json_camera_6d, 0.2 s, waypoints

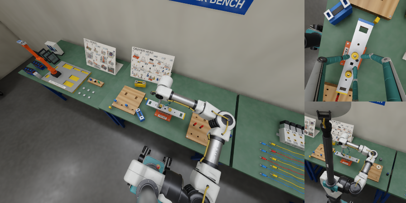R 82 28 932, 1 47 88, 58 -72 37, 43, tips 0 -28 199, 24 14 199, -24 14 199. Base. Camera 972, 0 -47 -88
{"arm": {"position": [0.082, 0.028, 0.932], "rotation": [-0.814, -0.509, 0.281, 0.581, -0.723, 0.374], "gripper": 0.043, "thumb": [0.000, -0.028, 0.199], "index": [0.024, 0.014, 0.199], "middle": [-0.024, 0.014, 0.199]}, "base": [0.000, 0.000, 0.000]}

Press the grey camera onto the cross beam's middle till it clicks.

{"arm": {"position": [0.141, 0.023, 0.923], "rotation": [-0.857, -0.451, 0.250, 0.515, -0.760, 0.395], "gripper": 0.045, "thumb": [0.000, -0.029, 0.199], "index": [0.025, 0.015, 0.199], "middle": [-0.025, 0.014, 0.199]}, "base": [0.000, 0.000, 0.000]}
